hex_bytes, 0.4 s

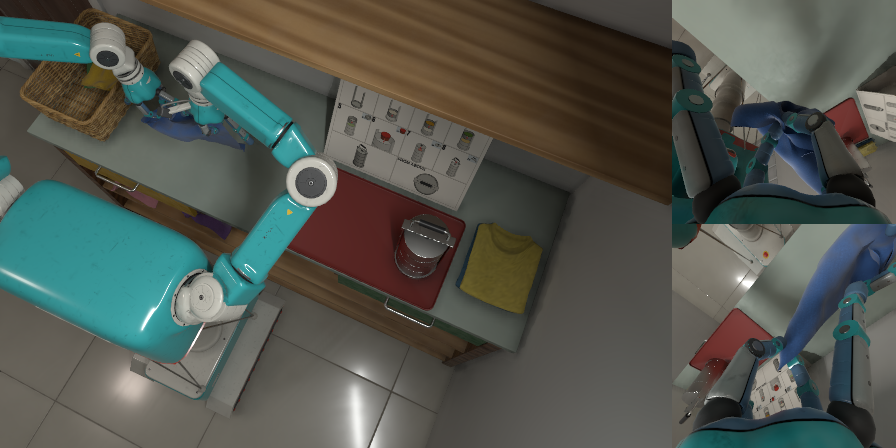R -265 959 577, -5 100 2, 41 0 91, 0, tips 0 -5 123, 81 0 120, 0 3 123, -81 0 120. L -424 1042 675, 21 98 -7, 32 0 95, 0, tips 0 6 122, 96 0 108, 0 -8 122, -96 0 109. Base. Camera 1330, 0 94 34, 100 0 0

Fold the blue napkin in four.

80781976E7F97747FDFED80080080080080080080080080080080080080E7FB8467F97A6802FFF800800800800800800800800800800800800800800800
